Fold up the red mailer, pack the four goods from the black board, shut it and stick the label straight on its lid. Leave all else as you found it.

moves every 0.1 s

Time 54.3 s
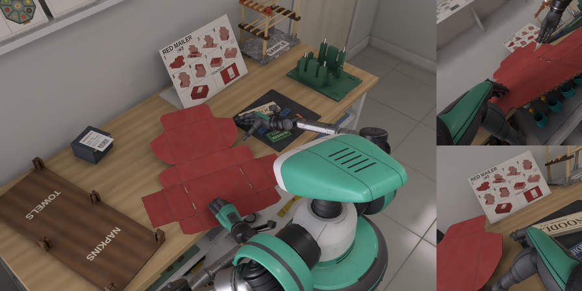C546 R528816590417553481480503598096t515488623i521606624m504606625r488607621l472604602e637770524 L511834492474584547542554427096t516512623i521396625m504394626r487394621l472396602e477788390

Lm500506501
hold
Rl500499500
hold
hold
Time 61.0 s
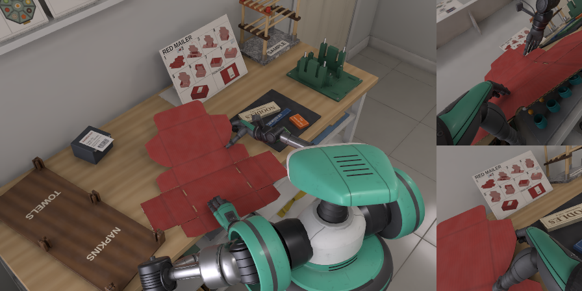C546 R513816579415552490490503599096t515488623i521606624m504606625r488607621l472605602e618781502 L510832492478585548536553423096t516512623i522404627m504394625r487394621l472396602e462779403

L489504502499501499500
R501499500t500501500r500499500 L495513501i499502500
R505489496501496501500t500503501i500499500m500499500r500496500l500496502 L498514500
R510474490502490502500t500508502i500497501m500498500r500494500l500495503 L498512500i499505501
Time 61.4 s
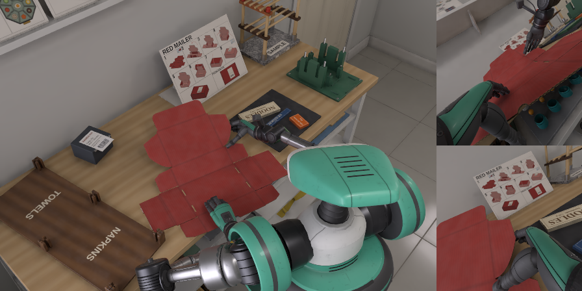C546 R513814578415552489488503599096t515489623i521604625m504606625r488605621l472604602e620781503 L508833493479584549535554423096t516512623i521400625m504394625r487394621l472396602e461779402

R515466486504486502500t500502501i500499501m500497500r500498500l500498501
R516467485506484501500t500502501i501502500m501500500r500499500l500503499 Li499510502
R516472484507484501500t500501500r500499500l500499500
R515476484508483500500t500501500i501500500m501500500r500499500 Lm499500501
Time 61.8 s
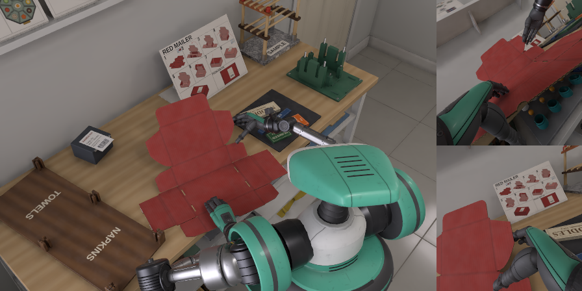C546 R520801571418552476468495595096t515492624i521603625m504605625r488602621l472602603e631779504 L507834493478584550535554424096t516512623i521398625m504394625r487394621l472396602e461779402

R515479482510484499500i501500500m499500500r500497500l500498501
R515480480511485499500t500507502i500498501m500498500l500499501
R516483477512486499500t500516503i500494501m500496500l500499501
R516487474513487500500t500528503i500487503m500492501 Li500511503m500501500
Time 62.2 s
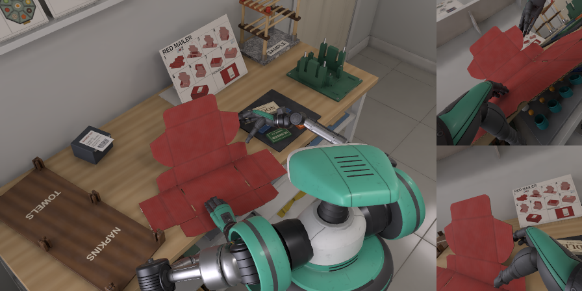C546 R528793562425558468449481584087t515499626i520600626m504603625r488599621l472600605e639778503 L507834493478584550535554424096t515512623i520397625m504393625r487394621l472396602e461779402

R516490472514488500500
R515494473515489499500t501522499i501489502m500494500
R514497474515489498500t500506500i501496501m500499500 Lm500502500
R514499475514488498500t501508499i501495500m500498500
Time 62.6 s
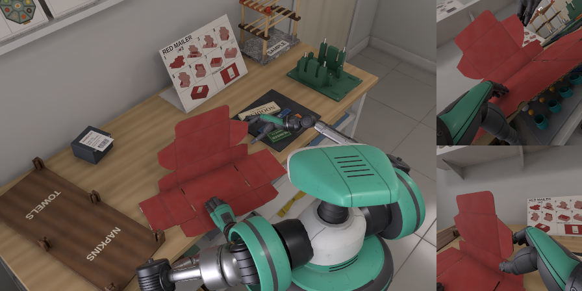C546 R534790552430564470438467571053t516525627i520588628m504596626r488599621l472599605e649779499 L507834493478584550535554424096t515512623i520397625m504393625r487394621l472396602e461779402

R514501476513488497500t499478498i501502498m500486499r500484501l500487504e518497494
R513503477513488496500t499488497i501493495m500487499r500484500l500488504
R513506477513488495500t499487497i502495495m500490499l499491503 Lm501502500
R513508477513488495500t500490498i501501496m500505500r500504499l500503500
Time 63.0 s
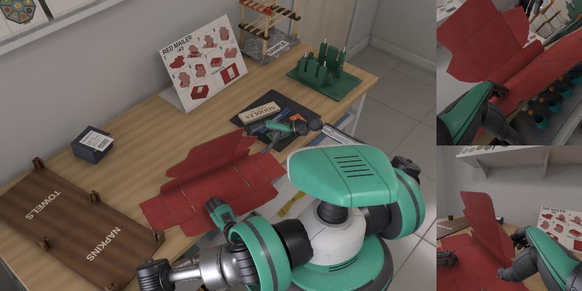C546 R541791541439575473425457550056t515513625i521584624m504583625r488584622l472588609e657778496 L507834493478584550535554424096t515512623i521397625m504393625r487394621l472396602e461779402

R513511477513488495500r500507500
R512513477512487495500t500496500i501500500m500502500r500501500l501500500 Li500512503m500502501
R512516477511487494500t500498500i501500501m500501500r500501500l501499500
R511519477511487493500t500501500i501496501m500499500r500499500l500498501
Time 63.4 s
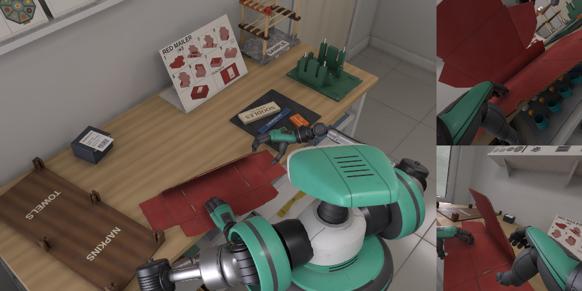C546 R547797531450584478415456527067t515505624i522587623m504588625r488588621l473590609e662778493 L507834493478584550535554424096t515512623i521397625m504394625r487394621l472396602e461779402

R510522478511487492500t500502500i500499502m500499500r500499500
R508526479510487492500t500502500
R505521486507490494500l500499500 Li500511502
R502510494503495497500i500497501
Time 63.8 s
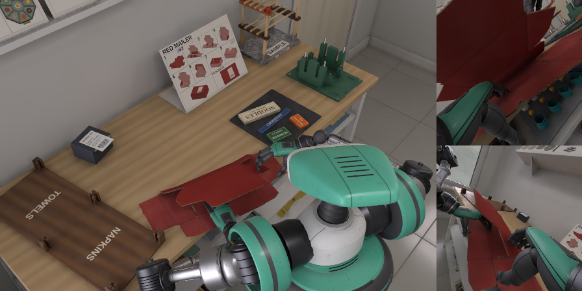C546 R551806523461591483408462506066t515507624i521588625m504587625r488587621l472589609e664778491 L507834493478584550535554424096t515512623i521397625m504394625r487394621l472396602e461779402

R496493506499503498500t500502500i500497501r500497500l500497500
R490475519495511499500t500508500i500494500m500498500r500495500l500496500 Lt500497501i500514503m500505500r500502500l500502501
R485465532492515500500t501516499i500491500m500496500l500496500e486490516 L498504501492500497500t500498501
R483466539491516500500t502528496i500485499m500492499r500496500l500496500 L498500502486500495500t500497501i500513503m500502500r500501500l500499500
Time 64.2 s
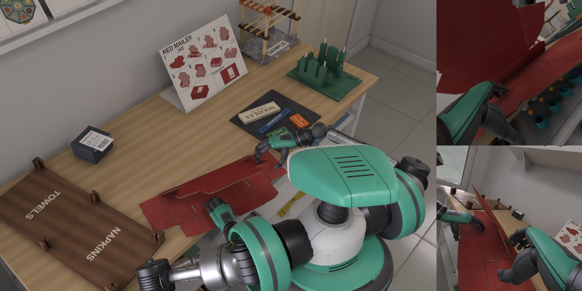C546 R548798529461590482409464519055t515514624i521583625m504585625r488583621l473585609e661775495 L507833493479585548535552423096t515510624i521398625m504395625r488395621l472397603e461778402

R481472543492515500500t501515498i500492499m500495499 L497497503482499492500t500493502i500507502r500505500l500502501
R480478545492515500500t499494501i500499500m500499500r500499500l500499500 L497496503480499491500t500489502i500505501r500507500l500505503e493484509
R480484548493515499500i500504500m500497500r500497500l500497500 L496495504479500491500t500488502m500501500
R481490550494514498500t499490502i500501501m500500501r500499500l500499500 L497494505479500491500t500489502i500507502m500503501
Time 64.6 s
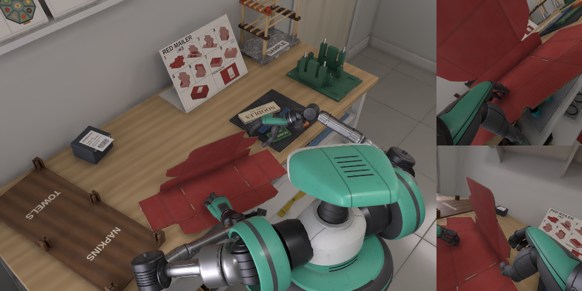C546 R540788547457588480415468542044t515521624i521577625m504581625r488581621l473582609e649773502 L507830493488595527539530413093t516503625i521398625m504393625r488402621l472402606e458772405

R483498551494514497500i500498500m500496500r500495500l500496500 L497495505479500490500t500491501i500508501m500505501
R485505552494513497500t500503499i500499500m500501500r500494500l500495500 L497495506479500490500t500490501i500510501r500501500l500501500
R492511553495512497500t501512498i500495499m500498499l500495500 L496496506479499490500t500489502i500510502m500507502
R501515552496511498500t501521495i500491498m500496499r500496500l500496500 L496498506480499491500t499488501i500509502m500508502r500501500l500501500
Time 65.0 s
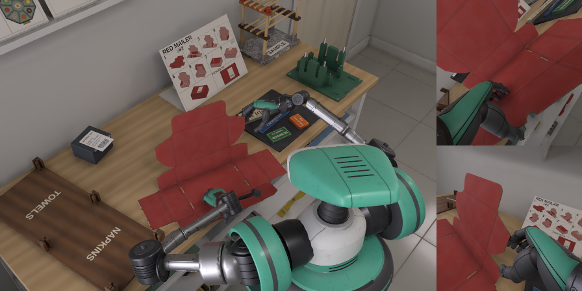C546 R535788568458588479423477559041t515521624i521576625m504579625r488575622l473577609e634769508 L506826494499600503541503409090t516502625i521401625m504393624r488403621l472403606e457768410

R513523543498509498500t502523494i500488498m500494499 L496500507481500491500t499486501i500509502m500508502r500501500
R524532528499507498500t499494502i500500501m500499501 L496502506482500491500t500484501i500509501m500508502
R526541510500505497500i500504502m500497501l500499500e517511494 L496504506483500492500t500482501
R521546496500504497500e524516491 L498506504485500493500t500488499i500507500m500506501r500502500l500501501
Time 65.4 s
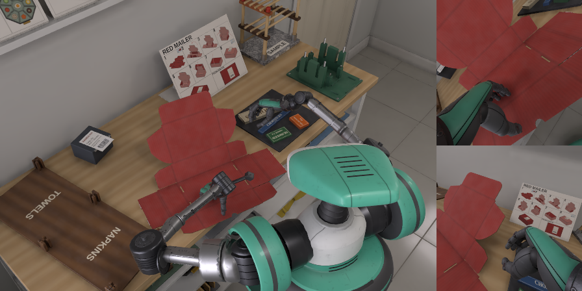C546 R543801580458589481429481567029t515529623i521570625m504575625r488573622l473575609e632770508 L505823497508598483541482411069t516488626i521409627m504400624r488404621l472403606e458766416

R514547485499504498500e524519488 L499507501487500494500t500491499i500507500m500506502r500504500l500503502e503497514
R510547479499504498500 L499508500488501495500t500490498i500508499m500507501r500505500l501504502
R507540480499504497500 L500509500489501495500t501486496i500514498m500512501r500509500l501509503
R505531484499503497500 L500509500490500495500t501484495i500515497m500516500r500513500l500512502
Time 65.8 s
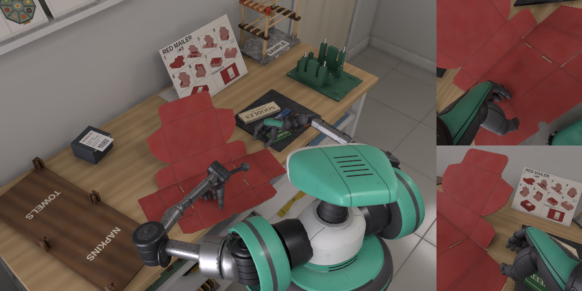C546 R548819572461590483432484572035t515522625i521572626m504572625r488573622l473574609e641778503 L504822499512595472540470413049t516476624i521419626m504405623r488409621l473408608e459764420

R503518490499502498500 L500509499491500496500t501486496i500514498m500517501r500511500l500511501
R501508496 L500508499492500496500t499512502i500499501m500504503r500503500l500504500
L500506500494500497500m500499502r500502500l500501500
R499502499500500500500t500498500 L500506501495500497500i500494501m500502502r500504500l500504500
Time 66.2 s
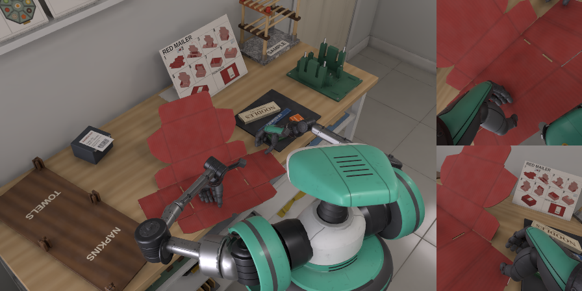C546 R549824570462591483433486573034t515524624i521572626m504572625r488573622l473574609e643779501 L504823500516592465538461416035t516476624i521429625m504422623r488419621l473417609e460764423

L499507502496500498500t499504501i500498501l500504500
L499507502496500498500m500502502r500505500l500504500
Rt501497500 Lt500498500i500497501m500497502r500504500l500503500
Rt500497500 Li500494501m500500502
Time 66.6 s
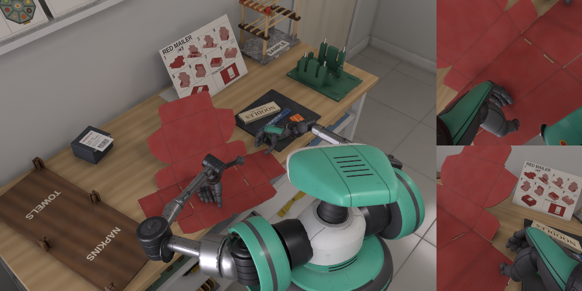C546 R549824570461591483433486573034t515523624i521572626m504572625r488573622l473574609e643779501 L503823501518591462538458417035t515480625i521432625m504427623r488425621l472423609e461765425

Rt500496500 L501506498i500493501
Li500492501m500499503
Li500491501
R502494496501497498500 L504506495i500489501m500497503
R505483488503492496500t500497501 L508506491
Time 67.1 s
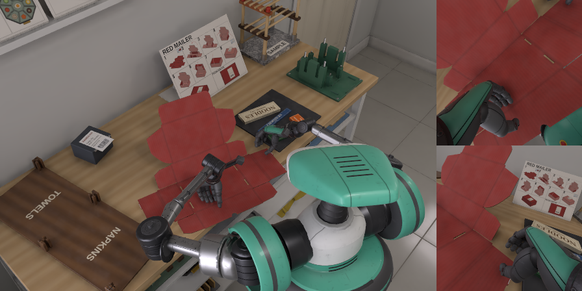C546 R549823569463591483432486572037t515521624i521572626m504572625r488573622l473574609e644779501 L504823501518591462538458417035t515479624i521431624m504429625r488426621l472424609e461765425

R504475482505488494500t500500501 L511507488i501489501m500496502
R499477476505487494500t500502500 L513508486497501499500
R491484473504487493500 L514509486i502493502m500497501
R483491472504487493500 L514510486
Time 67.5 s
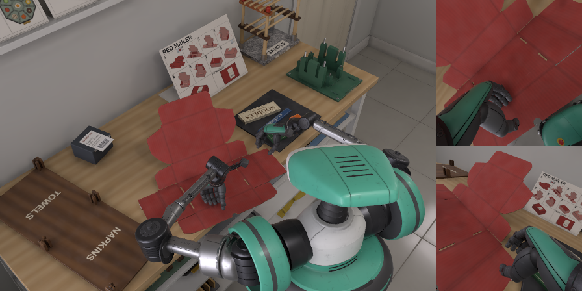C546 R549815559474595484420488558036t515521624i521572626m504572625r488573622l473574609e648775502 L507823497517591463538459417039t515479624i520425625m504427626r488426621l472424609e461765424

R479495473505487494500 L510503489
R477498472504487494500 L507493491t500501500m500497500r500499500
R477498472504487493500 L504488491501499501500i502497501
R478498471505487493500e485495506 L502487489508497504500i501501500m500500499l500499500
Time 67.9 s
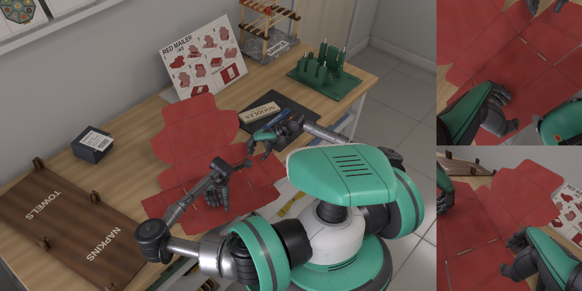C546 R541814548486598486409493541036t515522624i521572626m504572625r488573622l473574609e642775504 L510820494517591463539459417043t515480624i522420626m504424626r488426621l472424609e460764422

R478498470505487494500 L502491486513496507500t500501500i499505499m500501499
R478498470505488494500 L503495484515497508500i499505499m500502499
R479503473505488494500 L505499485515498508500i499504499
R481511476505487493500 L506502486515499508500
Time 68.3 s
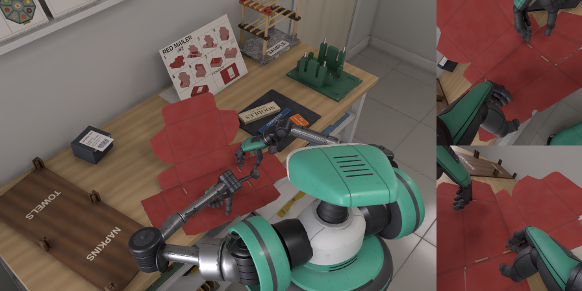C546 R532814536497600493403499524036t515522624i521572626m504572625r488573622l473574609e635774506 L510818489509598483546481413040t515480624i521425626m504425625r488425621l472423609e457764414

R487516484505487493500 L508504485515500508500e497503486
R494517492505487494500 L508505485515500508500
R499513497503491496500 L508506486515500509500
R500506500501496498500 L508507487515500509500
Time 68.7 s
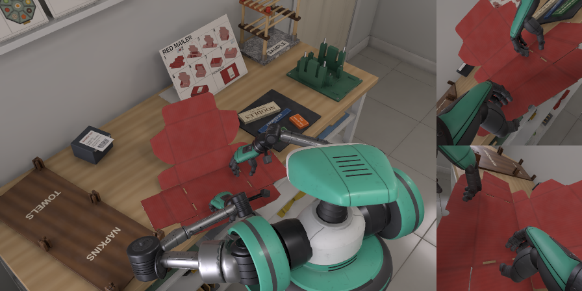C546 R529820532507600499400507507036t515522624i521572626m504572625r488573622l473574609e629775506 L513820484497600506547506412040t515481624i521425625m504426625r488425621l472423609e456767409

L506508489516501509500
L504510491516500509500
L504511493516500508500
L504511494516500508500
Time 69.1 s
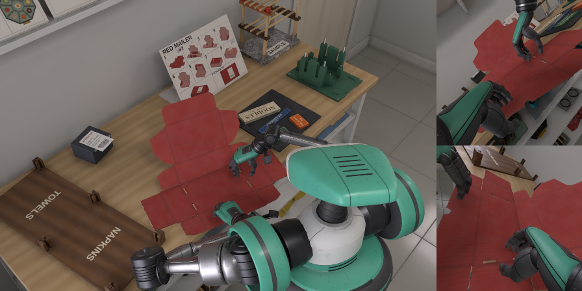C546 R529820532507600499400507506036t515522624i521572626m504572625r488573622l473574609e629775507 L515823481485595528545532416040t515481624i521425625m504426625r488425621l472423609e458773406

L503511495516501509500e507513499
L503512496515500509500e507513502
L502509498512500507500
hold
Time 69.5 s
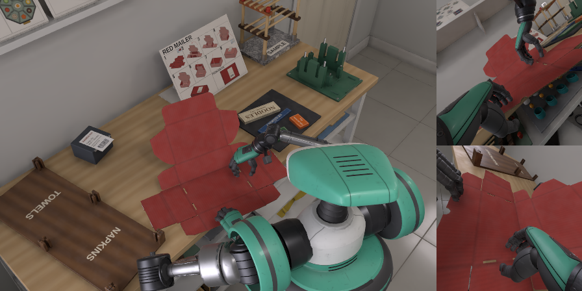C546 R529820532507600499400507506036t515522624i521572626m504572625r488573622l473574609e629774506 L515827480475585547540553425040t515481624i521425625m504426625r488425621l472423609e461778406

hold
hold
R496508505 L490500511500501500500
R493515510 L481500521500502500500
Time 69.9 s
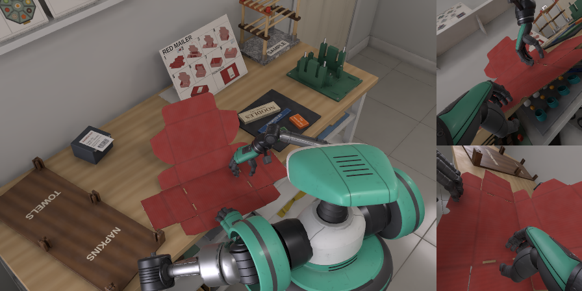C546 R528821533507600499400507507036t515522624i521572626m504572625r488573622l473574609e628775506 L514827482475584548539555426040t515481624i521425625m504426625r488425621l472423609e461778405

R494517509 L480500524
R497514504 L487498521
R501511501 L493492513498500499500
L496487508496500498500e495489503
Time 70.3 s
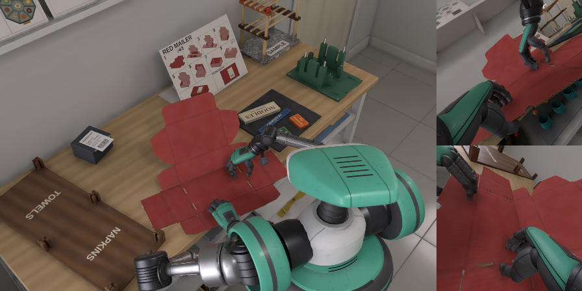C546 R526825535505600499400505506033t515522624i521568624m504571625r488573622l473574609e625776506 L508826489476584548538554425043t515483625i521425625m504426625r488425621l472423609e459774406

R503510500500501498500i500505501 L497485507492500496500
Ri500506501 L496485509489500494500t500496500
Rm500502501 L495484510486500492500t501494500
Ri500507501 L494485512484499491500t502492499
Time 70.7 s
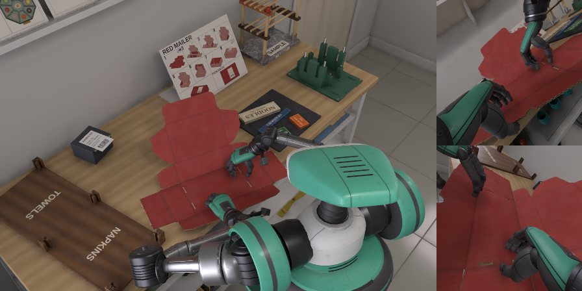C546 R526825535505600500400505507034t515522624i521569624m504571625r488573622l473574609e626776506 L507821491482592535542539418045t513486625i521425625m504426625r488425621l472423609e457768406

Ri500507502 L495486514483499491500t502491499
Ri500508502 L495488515483500491500t502495500r500501500l500502500
Rm500501502 L495493514483500491500t502494500i500502500m500501500r500505500l500506500
Ri500508502 L495497512483500491500t503489499i500505500m500503500e499488514
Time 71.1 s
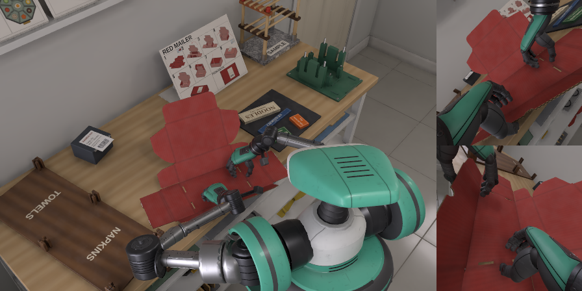C546 R526825535505600500400505507035t515522624i521570625m504572625r488573622l473574609e626776506 L505818495494599511545513412044t512485624i521426625m504426625r488427621l472425609e456763410

Ri500508502 L495499512483500490500t503482497i500508499m500504499
Ri500509502 L494500512483500491500t503484498i500506499
L495504512483500491500t503489498i500502499m500501499
Ri501509501 L495508511483500491500t503502501i500498501m500499501r500499500l500498500
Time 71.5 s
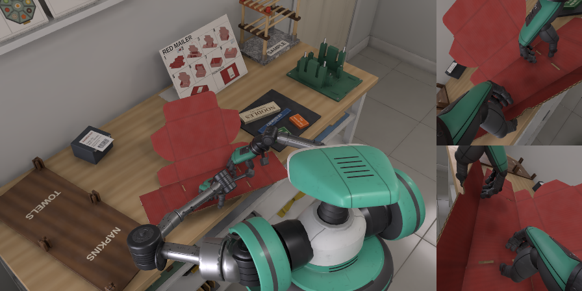C546 R526824535505600500400505507035t515522624i520571626m504573626r488573622l473574609e626776506 L504818497505599490545489411032t512478623i521433624m504430624r488430621l472429609e456760416

L494511511482500491500t503502501i500495501m500498501r500497500l500496500
Rm500499500 L494512510482500491500t503501502
L494514509483499491500
R502510499 L495515508484499492500t503491501
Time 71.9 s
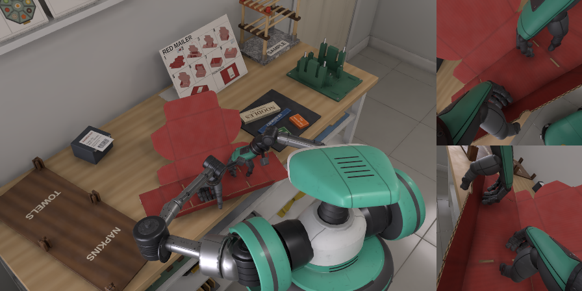C546 R526824535505600500400505508036t515522624i520572626m504573626r488573622l473574609e626776506 L503822500519591464541459418044t515487625i521428625m504428625r488428621l472425609e459761424

R502501499i502508501m500498500 L496511506489500495500t502488500
R503493501499500498500 L498507503t502488499
R512488511497506502500 Lt500493499i500499501m500499501r500504500l500504500
R523487522494512506500i500496499 Lt499494498i500500501m500499500r500506500l500506500
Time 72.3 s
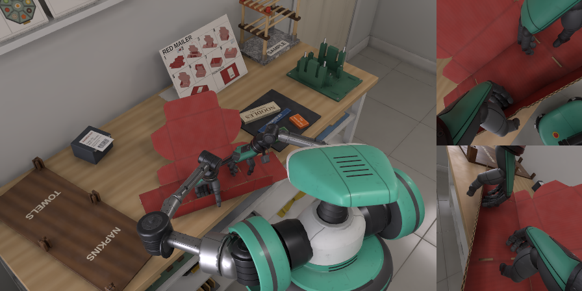C546 R528822537505600498401505510039t515522624i522579627m504572626r488573622l473574609e628775506 L502823501523587456539451422033t516479625i521431625m504430624r488428621l472426609e461762427

R529491527493515508500i499493499e529497498 Lt499497499i500499500
R529493529493515508500 Lt499499500i500498500m500498500
R524497532493515508500 Lt499501500m500498501
R520501535493515508500i500498500
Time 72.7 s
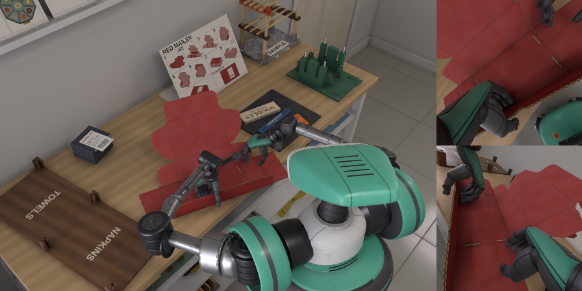C546 R539819548491599489405495532036t515522624i521573626m504571626r488573622l473574609e639775505 L502823501523587457539451422033t515479624i521432625m504431624r488433621l472431609e461762427

R514506537493515508500 Li500497501
R509510538493515508500 Lt500500501
R505512538493515508500
R504513536494516508500 Lt500499500
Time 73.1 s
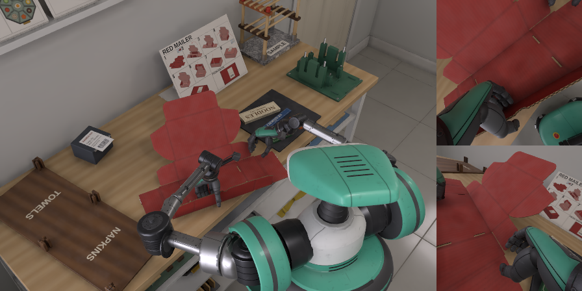C546 R544822563476595482415489552035t515522624i521572626m504571626r488573622l473574609e637777504 L502823501522587457539451422035t515482625i521432625m504431624r488433621l472431609e461762427

R504511530494516508500 Li500496501
R503509522494514508500
R502505512496509505500 Lt500499500
hold
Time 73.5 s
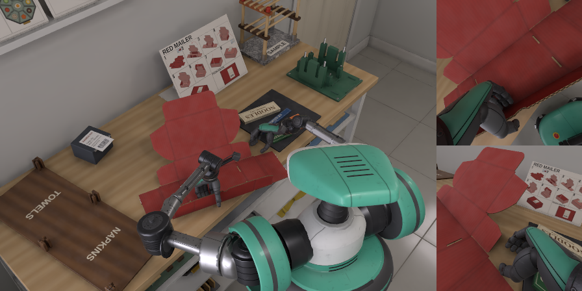C546 R544825573463591479428486568035t516522624i521571626m504571626r488573621l473574609e634779503 L502823501522587457539451422035t515481624i521432625m504431624r488433621l472431609e461762427

hold
hold
R490503494500502500500r499500500l499500500 L499505499497502499500
R481503487500505500500t498500501 L499505500496503498500
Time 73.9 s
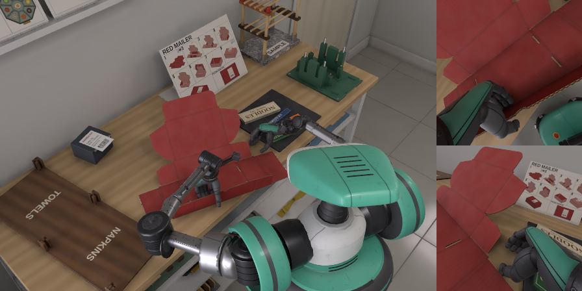C546 R543825572462591480429486569035t515522624i521571626m504571626r488573621l473574609e634779503 L502823501522587456539451422036t515482624i521432625m504431624r488433621l472431609e461762427

R475504483501506500500e501502499 L499505500495504498500
R477504482500505500500 L499505500495504498500m500497501
R488501479500503500500t500499500 L500505500496503499500
R499497475t502498500 L500505500
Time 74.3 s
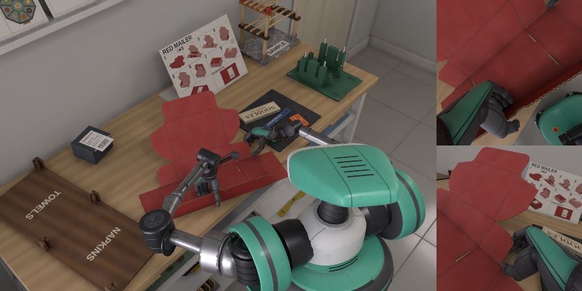C546 R536824566461591484435485574031t508526624i521571626m504571626r487572621l472574609e636779503 L502823501522585451534447423035t515482624i521433625m504432624r488433621l472431609e462762429

R502491472499502500500t507495501
R502485473498503499500t507493501
R498483474497505499500t502498500
R492484474497506499500i499500500
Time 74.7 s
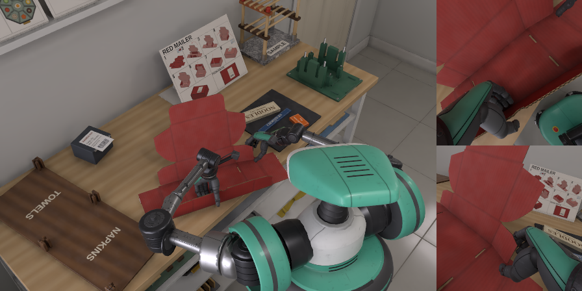C546 R537820556461591484437487577036t516521625i521572626m504571626r487572621l472574609e644779501 L502823502522585451534447422035t515482624i521433625m504432624r488433621l472431609e462762429

R485488473499508500500t499501500
R478491475501510502500
R471495478502512503500
R466500483503514504500
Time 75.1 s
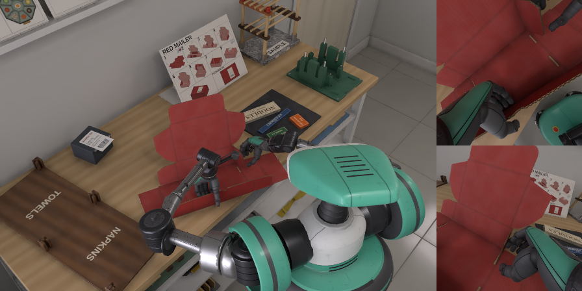C546 R529815545458590490450486586035t515521625i520572626m504571626r487572621l472574609e641783499 L502823502522585451534447422035t515482624i521433625m504432624r488433621l472431609e462762429

R465505490504514504500i501500500e469519493
R467509495505513503500
R474509500503512501500i501500500
R486507501500510500500
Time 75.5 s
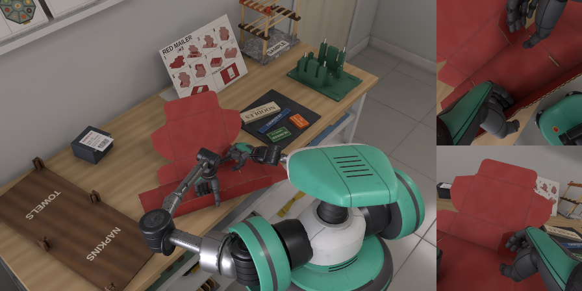C546 R516817543453588503469480593035t515521625i521571626m504571626r487572621l472574609e629791496 L502823502522585451534447422035t515482624i521433625m504432624r488433621l472431609e462762429

R511498501497501498500
R534490500494491497500
R540490507493488496500i501501500
R535497513493489496500
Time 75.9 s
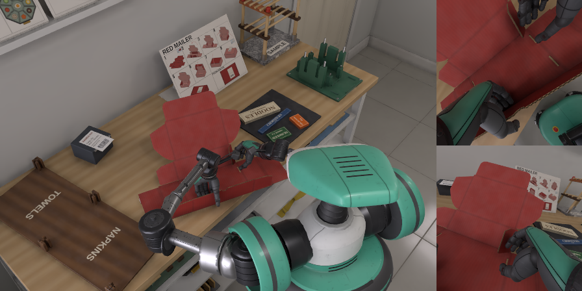C546 R526815543456590495463487592035t515521625i521571625m504571626r487573621l472574609e637787497 L502823502522585451534447422035t515482624i521432625m504432624r488433621l472431609e462762429

R529500517494491497500i500501500
R526500517495492498500i499500500
R517500512497495498500e512488504
hold
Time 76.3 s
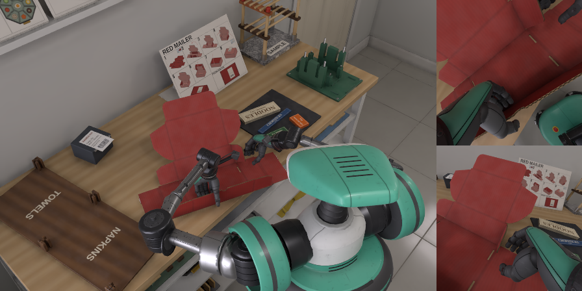C546 R536815548461591484453495588035t515521625i521572625m504571626r487573621l472574609e644782499 L502823502522585451534447422035t515482624i521432625m504432624r488433621l472431609e462762429

hold
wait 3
R500501501
hold
hold
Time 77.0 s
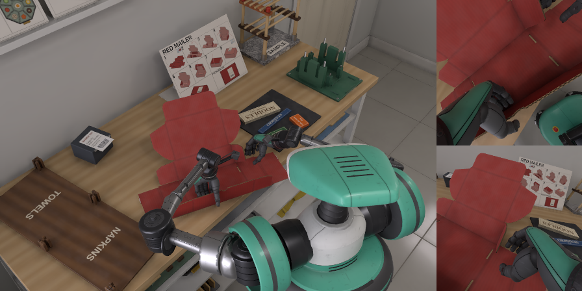C546 R537815549461591484452495588035t515521625i521572625m504571626r487573621l472574609e645781499 L502823502522585451534447422035t515482624i521432625m504432624r488433621l472431609e462762429

R516506491501500501500t500506500i500494500m500494500r501495500l500494500
R533511481502500502500i500489500r501489500l500489500
R542514475503499502500i500494500m500494500l500495500
R540512473504499502500t500505500i500494500m500494500r500495500l500495500
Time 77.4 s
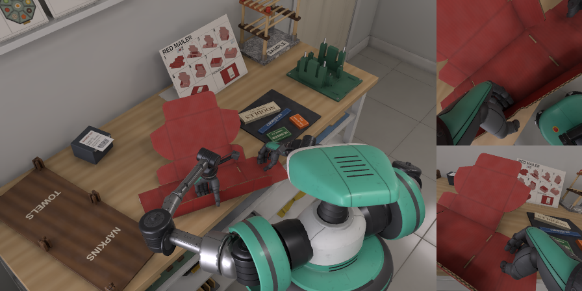C546 R549819541459590487452490587022t515527625i521564626m504565626r488563622l472567609e657781494 L502823502522585451534447422035t515482624i521433625m504432624r488433621l472431609e462762429

R533510467503499502500t500505500r500498500
R522507462503499502500t500501500i500499500m500499500
R499505463503499502500t500506499i500496499m500498499
R479502471503499502500t500502500i500500499m500500499
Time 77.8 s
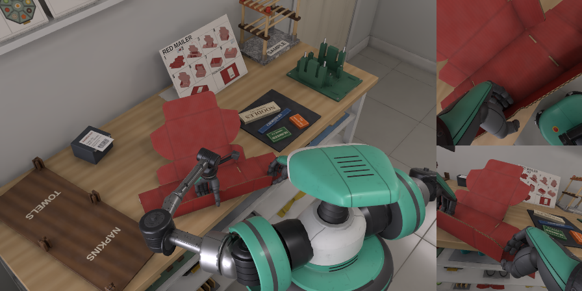C546 R555821526456590492452484586014t515532624i521560625m504562625r488562622l472564609e670779485 L502823502522585451534447422035t515482624i521432625m504431624r488433621l472431609e462762429

R473501493e480516505
R476500515i500501500
R477499523499501500500i500501501
R474499519499502500500
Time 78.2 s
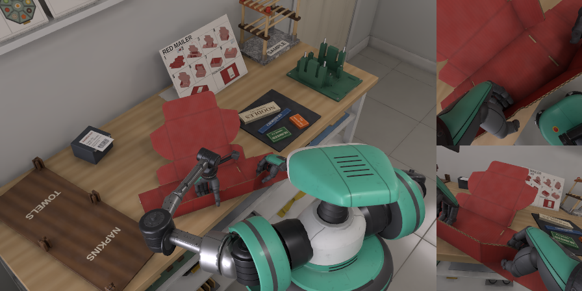C546 R544821530456589492452484586015t515531625i521562625m504562625r488562622l472564609e661784488 L502823502522585451534447422035t515482624i521432625m504432624r488433621l472431609e462762429

R471500509499503499500
R470500500498504499500
R471501495495503498500t501501499
R473502493493501496500t505501499m500496499
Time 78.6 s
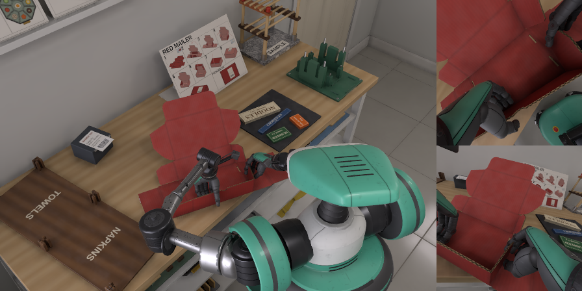C546 R533821531458590490455489589016t510533624i521562626m504565626r488562622l472564609e648790491 L502823502521585451534447422035t515482624i521432625m504432624r488433621l472431609e462762429

R477502492491500495500t506501500m501494499
R481503493491499495500t510501501m501494499
R483503493491499496500t514501501i500498499m500498499
R483503492490498496500i499498499m500501500 Lt500497500r500494500l500494500
